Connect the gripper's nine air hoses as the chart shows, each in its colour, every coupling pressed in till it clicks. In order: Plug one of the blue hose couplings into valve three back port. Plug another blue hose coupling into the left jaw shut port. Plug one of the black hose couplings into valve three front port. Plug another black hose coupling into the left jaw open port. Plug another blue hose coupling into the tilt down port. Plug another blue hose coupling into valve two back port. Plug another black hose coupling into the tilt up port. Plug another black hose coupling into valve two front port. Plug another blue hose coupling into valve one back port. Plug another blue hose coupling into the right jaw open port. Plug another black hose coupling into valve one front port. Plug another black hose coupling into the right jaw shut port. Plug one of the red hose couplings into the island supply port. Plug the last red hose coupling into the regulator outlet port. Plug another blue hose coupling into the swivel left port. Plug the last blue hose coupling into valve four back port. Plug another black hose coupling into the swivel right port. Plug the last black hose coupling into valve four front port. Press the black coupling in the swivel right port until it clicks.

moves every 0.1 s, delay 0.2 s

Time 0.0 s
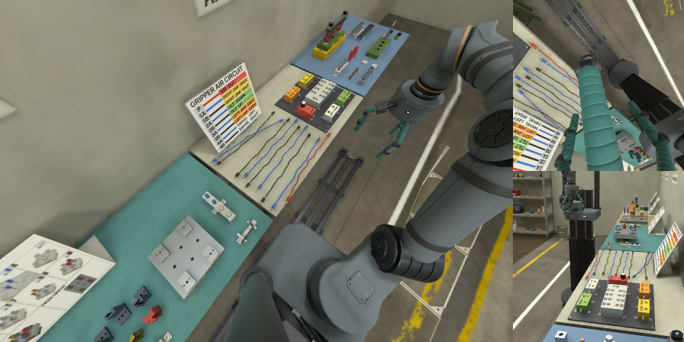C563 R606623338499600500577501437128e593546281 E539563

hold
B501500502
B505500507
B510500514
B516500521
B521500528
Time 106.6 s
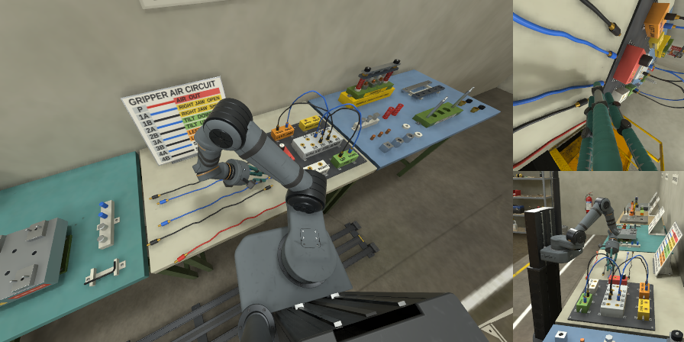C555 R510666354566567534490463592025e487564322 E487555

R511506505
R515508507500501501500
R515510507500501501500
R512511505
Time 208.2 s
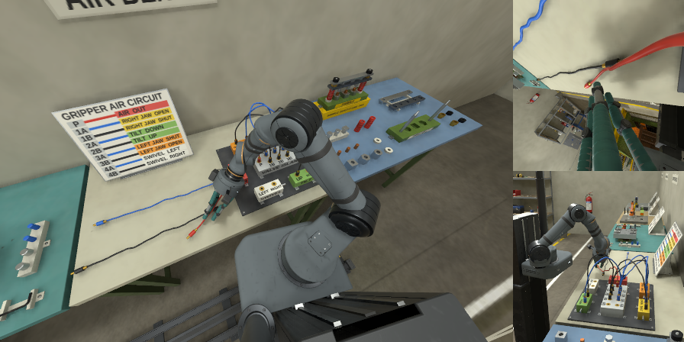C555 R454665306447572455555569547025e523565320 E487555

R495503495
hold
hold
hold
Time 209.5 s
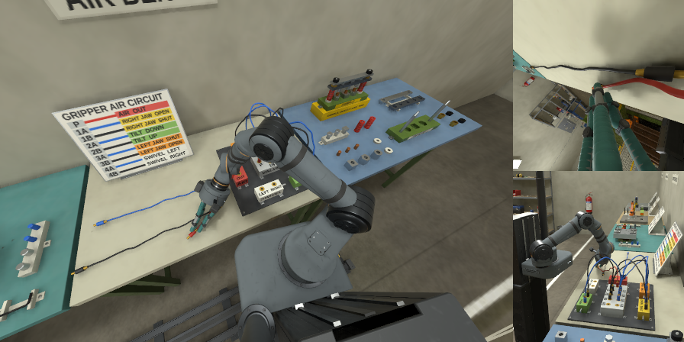C555 R441671297450566443544575549020e511577322 E487555

hold
R500501500500500500500
hold
hold
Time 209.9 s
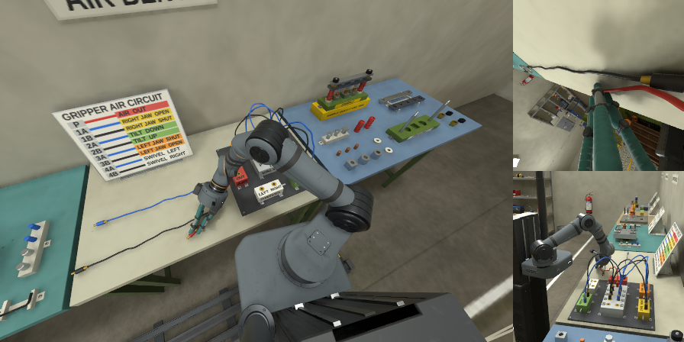C555 R440674296450566443543576550020e509579322 E487555

hold
R500501500501500500480
hold
R499501501500500500500
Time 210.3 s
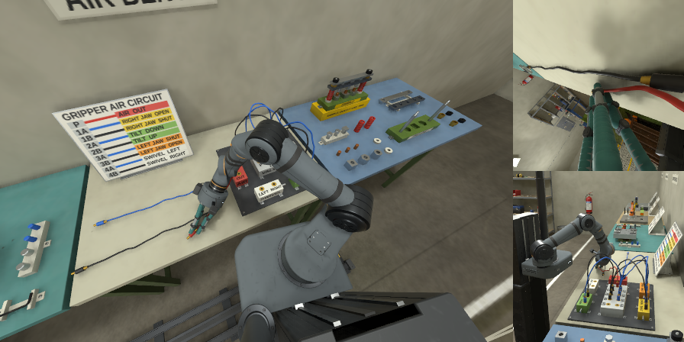C555 R440674296451565443543576549020e509579322 E487555

hold
R500500500
hold
hold
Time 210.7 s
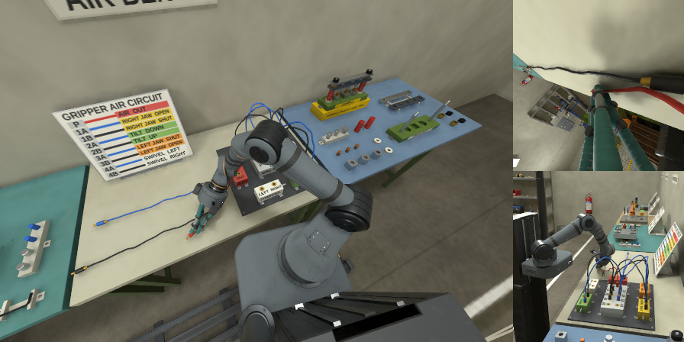C555 R440674296451566443543575550012e508579322 E487555

hold
hold
hold
R502493504503501497500
R505486508507501493500
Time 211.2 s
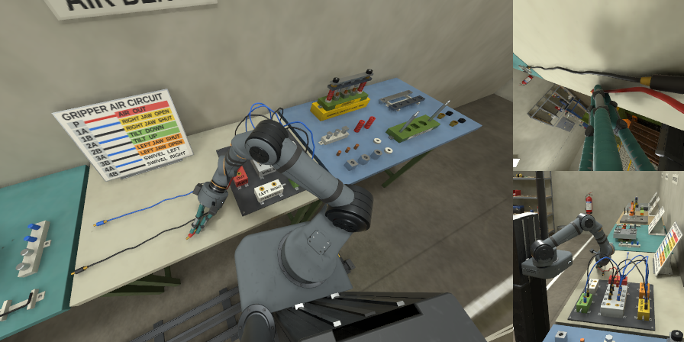C555 R440674296451566443543575550012e509579322 E487555

R509478513511501488500
R512473519515501485500
R516472527518501482500
R519474533519501480500
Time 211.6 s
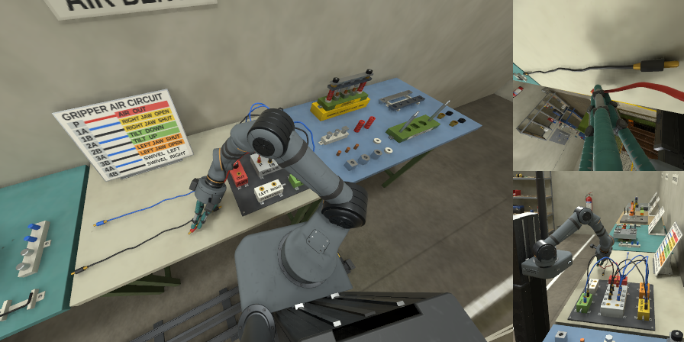C555 R443667300459578452552563557012e510570320 E487555

R521477538519502480500
R523480541520502480500
R525482542521502479500
R526484544521502479500
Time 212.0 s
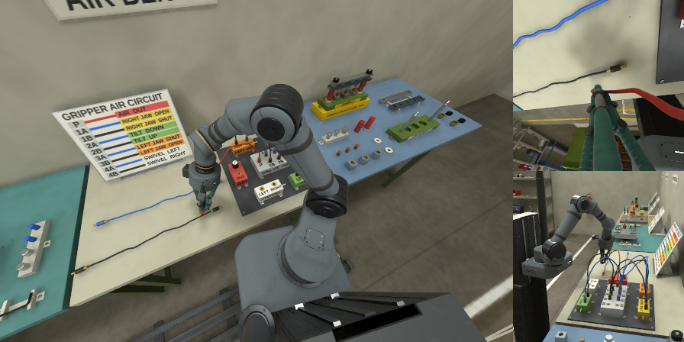C555 R452656315482596476567529568012e512554317 E487555

R526486545521502479500
R527487545521502479500
R527489544521502479500
R527492542521503479500
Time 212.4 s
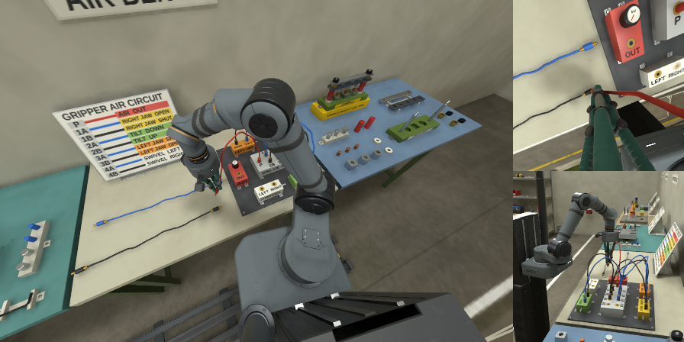C555 R464650333511599505571488569012e508551315 E487555

R526498536520503480500e474514499
R523504530519502482500e473519499
R518508521515501486500
R513509513510500490500
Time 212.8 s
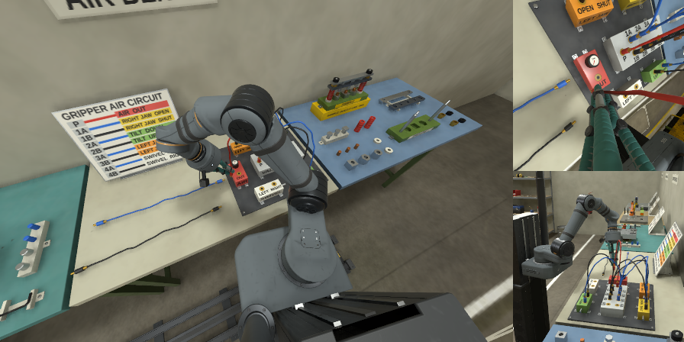C555 R475647350539587531565450557011e498554316 E487555

R507506506505500494500
R502501502502500498500
hold
hold
